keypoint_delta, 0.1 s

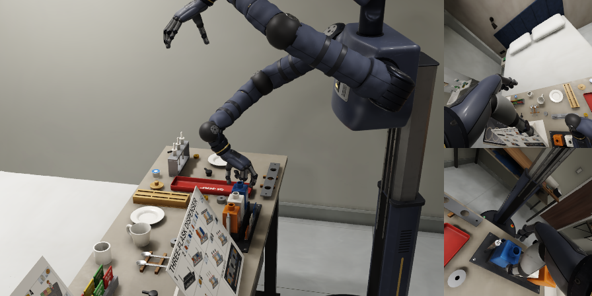R 45 1043 1816, 0 100 0, 97 0 -23, 64, tips 15 7 125, 24 86 126, 7 86 126, -10 41 65, -21 40 58. L -117 506 1748, 0 100 0, 99 0 14, 96, tips 15 12 123, 21 -106 124, 4 -106 125, -13 -107 122, -28 -104 102. Base. Camera 1183, -1 45 89, 100 2 0

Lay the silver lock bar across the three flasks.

R507475514508501502493500493t500503500i500497500m500496500r500500501l500499502 L500500500 B500500500
